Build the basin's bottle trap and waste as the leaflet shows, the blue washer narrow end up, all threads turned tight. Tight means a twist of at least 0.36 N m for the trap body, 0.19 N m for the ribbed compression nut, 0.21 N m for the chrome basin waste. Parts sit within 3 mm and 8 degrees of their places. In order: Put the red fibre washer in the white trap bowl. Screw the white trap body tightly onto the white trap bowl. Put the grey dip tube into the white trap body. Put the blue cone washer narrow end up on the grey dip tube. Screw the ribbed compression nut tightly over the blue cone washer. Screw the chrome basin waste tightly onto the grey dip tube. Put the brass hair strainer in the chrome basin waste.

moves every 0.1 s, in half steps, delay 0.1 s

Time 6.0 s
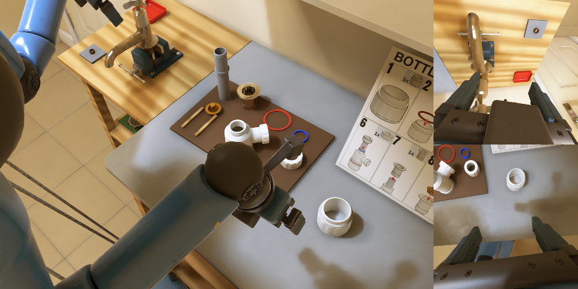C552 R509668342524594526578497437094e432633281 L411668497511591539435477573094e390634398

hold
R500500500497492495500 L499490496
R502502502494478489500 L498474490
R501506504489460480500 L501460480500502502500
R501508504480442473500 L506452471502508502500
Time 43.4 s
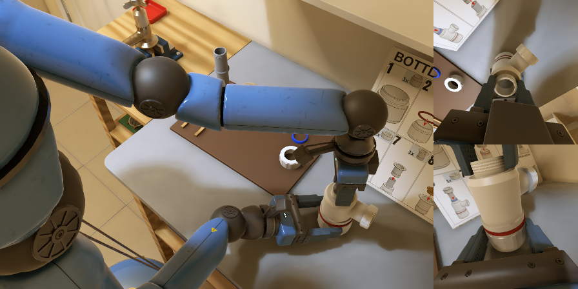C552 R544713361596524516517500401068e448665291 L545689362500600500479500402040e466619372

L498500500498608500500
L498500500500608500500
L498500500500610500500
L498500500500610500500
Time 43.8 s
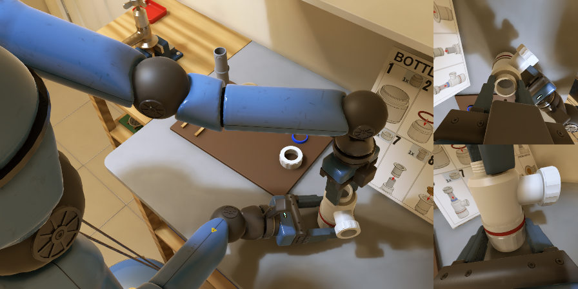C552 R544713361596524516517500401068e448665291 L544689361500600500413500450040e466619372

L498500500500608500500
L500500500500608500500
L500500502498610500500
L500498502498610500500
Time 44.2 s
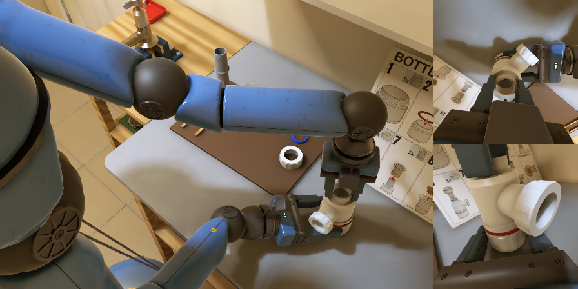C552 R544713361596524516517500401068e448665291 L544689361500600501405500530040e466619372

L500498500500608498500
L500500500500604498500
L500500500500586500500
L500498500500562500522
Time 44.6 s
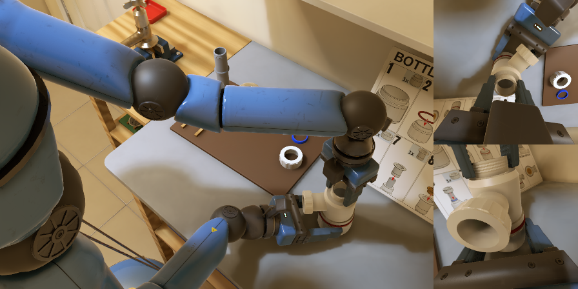C552 R544713361596524516517499401068e448665291 L544689362500600500457500590040e466620372

L500498500500534500500
hold
hold
hold
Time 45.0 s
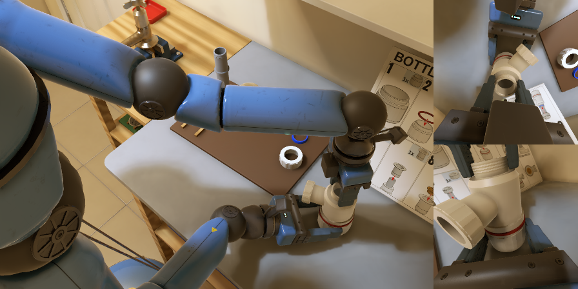C552 R544713361596524516516500401068e448665291 L544689362500600500486500599044e466620372

hold
hold
hold
L498496500498470500522
L498494500498438500500
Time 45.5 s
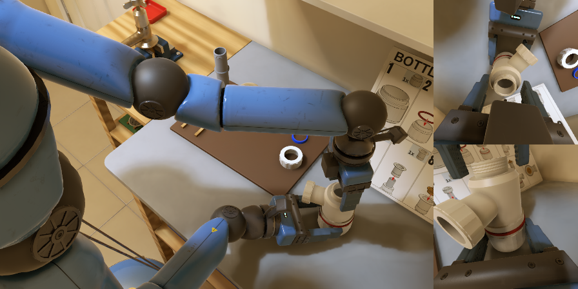C552 R544713361596524516517500401068e448665291 L544689362500600500486500599062e466620372

L500496500500414500500
L500496500500396500500
L500498500500388500500
L500500500500386500500
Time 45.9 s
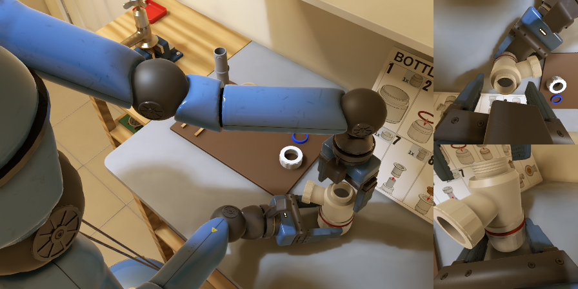C552 R544713361596524516517500401068e448665291 L544688362500600500431500572084e465620372

L500498498500386500500
L500498498498386500500
L500500500498386502500
L498500502500388502500
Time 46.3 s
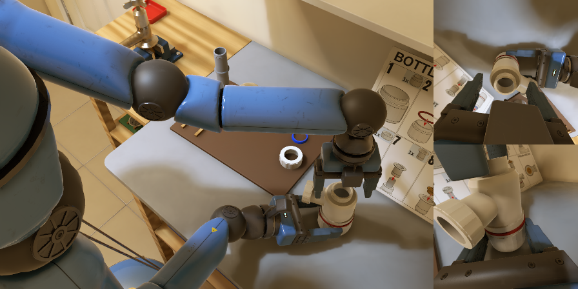C552 R544713361596524516517500401068e448665291 L545688362501600500400501493084e465621372

L500498500500388500500
L498500498500386500500
L500498500500386502500
L500500500500388502500
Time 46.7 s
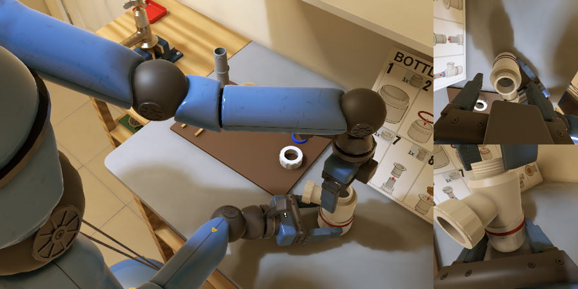C552 R544713361596524516517500401068e448665291 L544688362501600500440500420084e465621372

L500500500500386500500
L498500500500386500500
L498498500498386500500
L500498500498386500500
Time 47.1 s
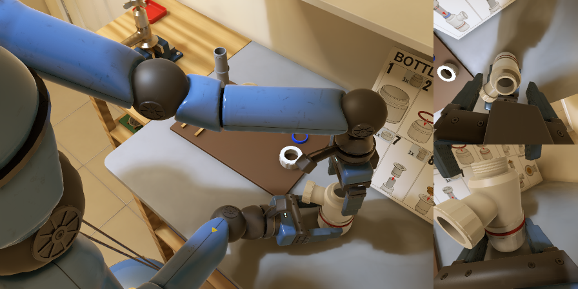C552 R544713361596524516517500401068e448665291 L545688362500600500523500403084e466620372

L500500500500386502500
L500498500500388502500
L500500500500388500500
L500500500500386500500
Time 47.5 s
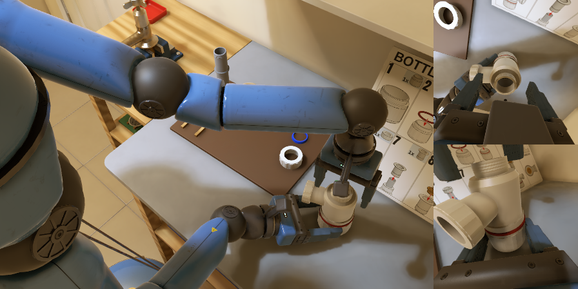C552 R544713361596524516517500401068e448665291 L545688362500600500589500454084e466620372

L498500500500386500500
L498498500500386500500
L498500500500388500500
L500500498498392500500
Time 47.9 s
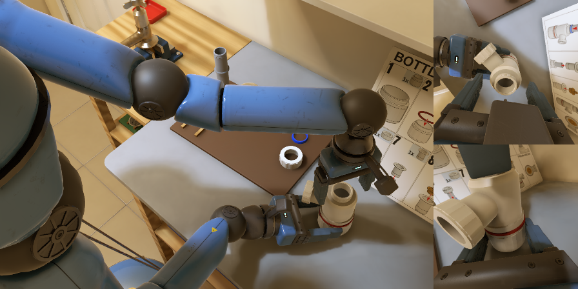C552 R544713361596524516517500401068e448665291 L544688362500600500592500539084e465620372

L500506498498410500500
L502512500500436500500
L500520500500466500500
L500528500
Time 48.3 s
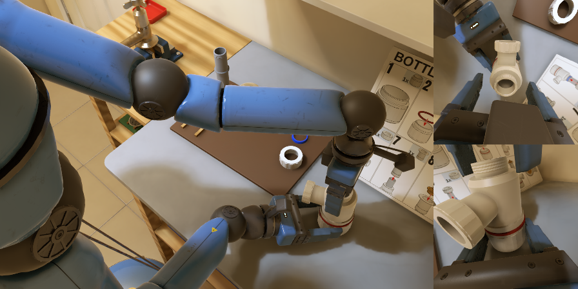C552 R544713361596524516517500401068e448665291 L545690362501600500548500588084e466620372

L500528500
L500518500500500500471
L500510500
hold
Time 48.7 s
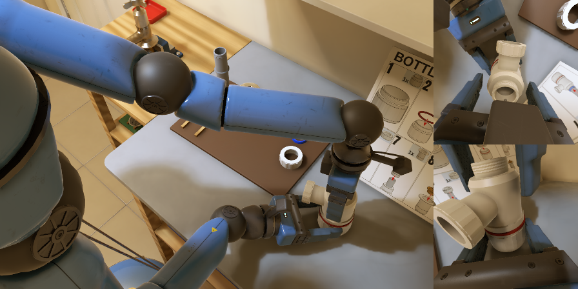C552 R544713361596524516517500401068e448665291 L545695362501600499544500590084e468616372

L500498500
hold
hold
hold
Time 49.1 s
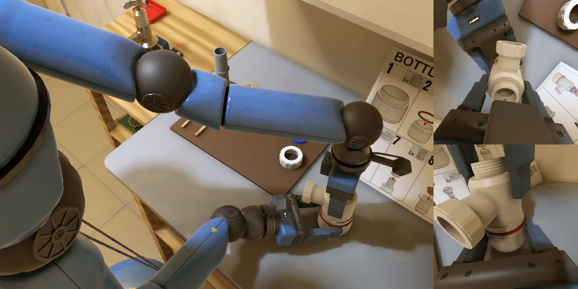C552 R544713361596524516517500401068e448665291 L545696362501600499544500590064e468616372

hold
L500498500500526500500
L500498500500554500500
L500498500500576500500
L500498500500592500500
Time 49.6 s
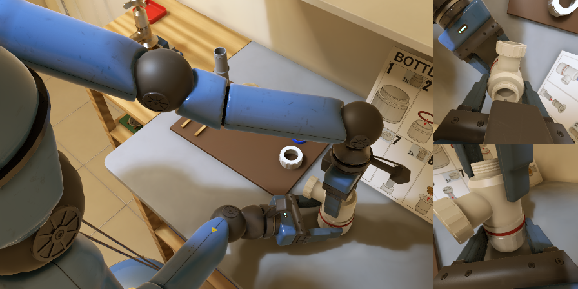C552 R544713361596524516517500401068e448665291 L545696362500600499566500575064e468615372

L500500500500598500500
L500500500500598500500
L500498500500600500500
R498498500 L500498500500600500500
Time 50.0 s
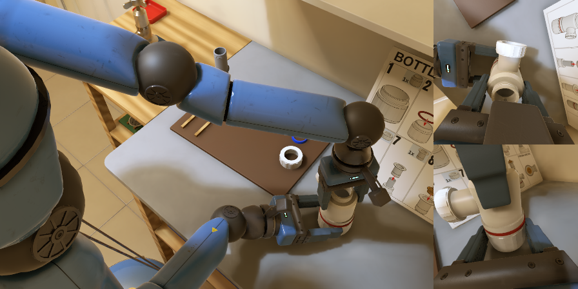C552 R544713361596525516517500401068e448665291 L545696361499600499600501510064e470612372

L500498500500600500500e507480497
L500498500500596500500
L500498500500580500500e492510499
L500498500500564500500e490516500
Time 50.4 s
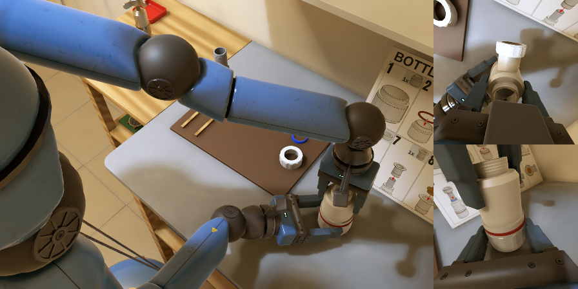C552 R544713361596525516517500401068e448665291 L545696362498600500580501441064e471608371

L500498500500556500500e502486498
L500498500500560500500
L500498500500578500500
L500500500500594500500
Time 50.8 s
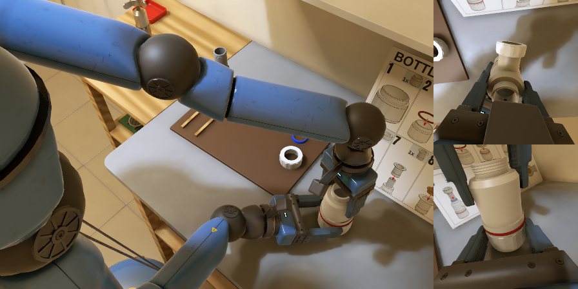C552 R544713361596525516516500401068e448665291 L544696362498600500544501410064e472608371

L500498500500598500500
L500498500500594500500e490516500
L500498498500584500500
L500500498498572500500
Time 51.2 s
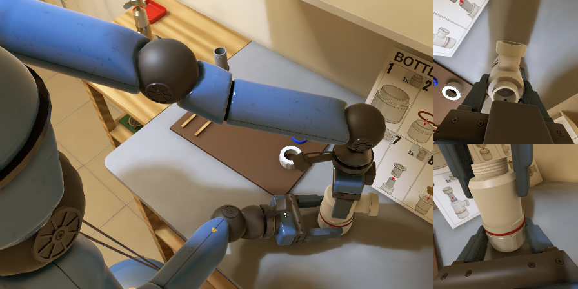C552 R544713361596524516516500401068e448665291 L544696362499600501474501404064e471610371

L502498498498560500500e506482499
L502498498500552500500
L502498498500544500500e496502499
L502498498498536500500
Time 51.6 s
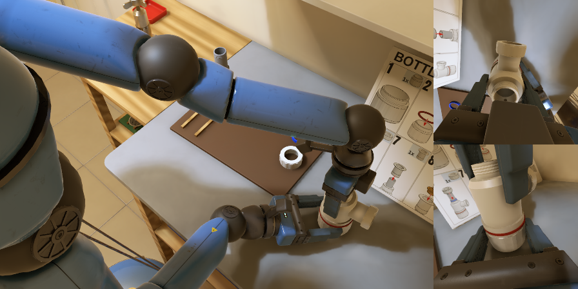C552 R544713361596524516516500401068e448665291 L544696362499600502435501424064e471608371

L500498500498530500500
L500498502500528500500
L498500502500522500500
L500500500500514500500
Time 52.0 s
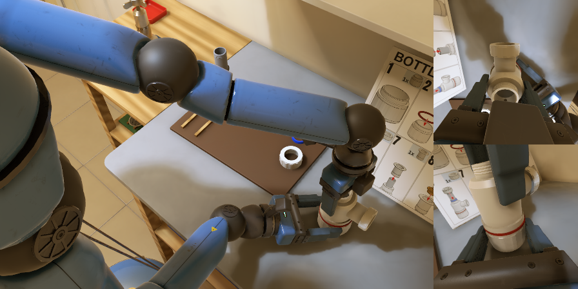C552 R544712361596524515515500401068e448665291 L545696361499600501420500439063e471609371

hold
L498498500502506500500
hold
hold
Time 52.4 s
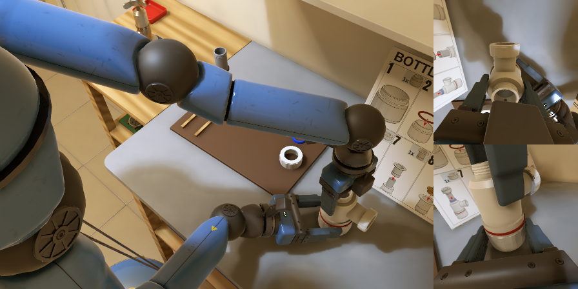C552 R544713361596524514515500401067e448665291 L545696361499600501418500442063e471610371

L498498502500504500500
L498498502500504500522e496508501
Le500498500
hold
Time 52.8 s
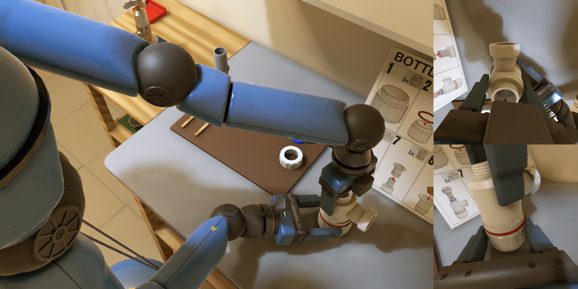C552 R544712361596524514515499401067e448665291 L545696361500600501418500442063e470612371

hold
hold
hold
hold
